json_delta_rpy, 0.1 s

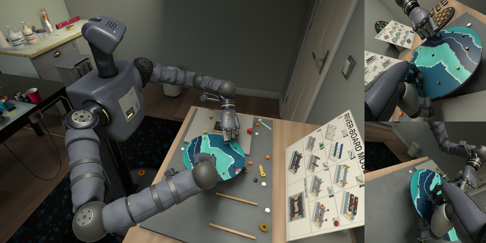R 490 -161 91, -1 17 -99, -27 95 16, 28, tips 17 17 107, 16 77 108, 6 44 74, -10 40 66, -21 39 60. L 549 29 94, 8 -15 -99, -26 95 -17, 28, tips 15 -17 107, 16 -76 107, 6 -44 74, -10 -40 66, -21 -39 59. Base. Camera 609 -623 742, -28 72 -64, 95 32 -5

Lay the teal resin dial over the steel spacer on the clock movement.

{"right": {"position": {"x": 1.7, "y": 15.1, "z": 4.1}, "rotation": {"roll": 0.0, "pitch": 0.1, "yaw": 1.8}, "grip": 0.26}, "left": {"position": {"x": -4.0, "y": 16.5, "z": 4.2}, "rotation": {"roll": -0.1, "pitch": 0.1, "yaw": 1.7}, "grip": 0.25}}
